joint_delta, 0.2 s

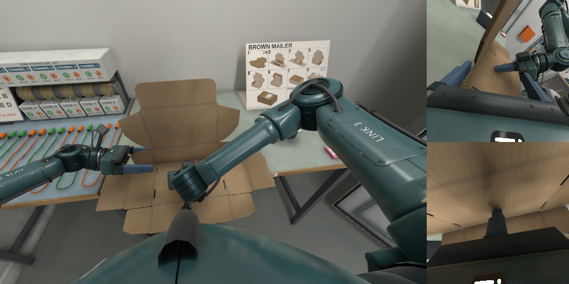R joints 86 8 -116 113 -143 80 -61, 418 23 869, 63 6 -78, -4 100 5, 0. L joints 55 57 -79 90 -21 53 -78, 449 132 933, 1 -98 -21, -90 -10 42, 110. Torso joints 404. Base. Head -9 46. Camera 106 -12 1333, 69 -10 -71, -15 -99 0

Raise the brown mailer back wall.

R475455467468451558545501 L460523525540465490370500 T499 B500500500
